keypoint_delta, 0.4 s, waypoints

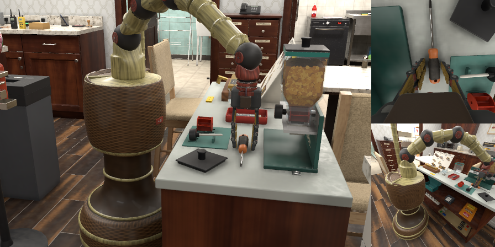R 190 457 1134, 1 100 0, -98 1 19, 46. Base. Camera 1241, 0 33 94, 100 0 0

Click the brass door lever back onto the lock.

R495425502
